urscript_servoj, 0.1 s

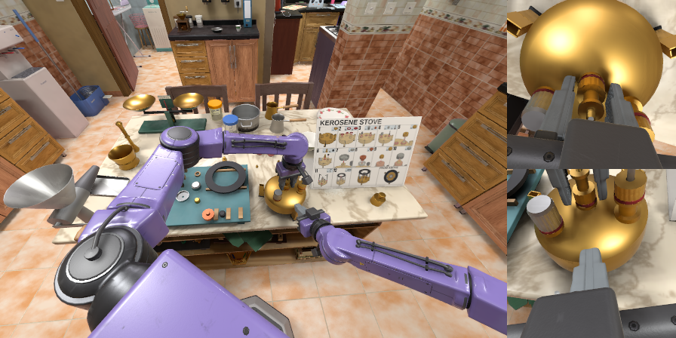R joints 83 28 62 110 -14 38 -96, 489 70 94, 56 66 -50, 77 -64 1, 0. L joints 85 34 82 84 -65 -94 126, 557 150 106, 1 0 -100, 74 -67 1, 36. Torso joints 768. Base. Head 31 49. Camera 114 39 701, 56 34 -75, 51 -86 0
servoj([1.4461, 0.4912, 1.0806, 1.9152, -0.2395, 0.6712, -1.6835]) # right
rq_move(255) # right
servoj([1.4851, 0.5949, 1.4360, 1.4621, -1.1279, -1.6487, 2.2034]) # left
rq_move(159) # left
set_torso([0.768])
set_base([0.000, 0.000, 0.0000])
set_head([0.5408, 0.8546])

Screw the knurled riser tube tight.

servoj([1.4386, 0.4720, 1.0707, 1.8872, -0.2219, 0.6611, -1.6838]) # right
servoj([1.5082, 0.5876, 1.3961, 1.4519, -1.1153, -1.6188, 2.4888]) # left
set_base([0.000, 0.000, 0.0001])
set_head([0.5388, 0.8548])
